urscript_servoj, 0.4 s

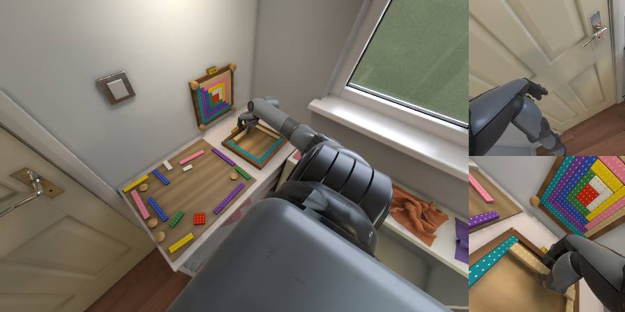R joints 2 54 5 69 69 -50 -27, 500 -632 53, -1 -1 -100, 100 2 -1, 17, tips 17 29 123, 25 64 124, 6 63 125, -14 43 56. L joints 1 45 24 119 49 -90 5, 495 471 290, 0 0 -100, -100 0 0, 96, tips 17 13 122, 29 -106 123, 6 -107 125, -18 -107 121. Torso joints 744. Base. Head -50 51. Camera 99 -59 693, 40 -49 -78, -77 -64 0
servoj([0.0407, 0.9392, 0.0918, 1.1976, 1.2036, -0.8708, -0.4724]) # right
rq_move(209) # right
set_thumb([0.017, 0.029, 0.123]) # right
set_index([0.025, 0.064, 0.124]) # right
set_middle([0.006, 0.063, 0.125]) # right
set_ring([-0.014, 0.043, 0.056]) # right
servoj([0.0123, 0.7881, 0.4122, 2.0689, 0.8627, -1.5668, 0.0937]) # left
rq_move(0) # left
set_thumb([0.017, 0.013, 0.122]) # left
set_index([0.029, -0.106, 0.123]) # left
set_middle([0.006, -0.107, 0.125]) # left
set_ring([-0.018, -0.107, 0.121]) # left
set_torso([0.744])
set_base([0.000, 0.000, 0.0000])
set_head([-0.8775, 0.8881])

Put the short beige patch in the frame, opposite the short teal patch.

servoj([0.0400, 0.9353, 0.0893, 1.1963, 1.1972, -0.8655, -0.4716]) # right
rq_move(249) # right
set_thumb([0.017, 0.039, 0.121]) # right
set_index([0.025, 0.059, 0.123]) # right
set_middle([0.006, 0.057, 0.123]) # right
set_ring([-0.013, 0.043, 0.056]) # right
servoj([0.0117, 0.7882, 0.4131, 2.0690, 0.8633, -1.5669, 0.0933]) # left
set_base([0.000, 0.000, -0.0002])
set_head([-0.8758, 0.8881])
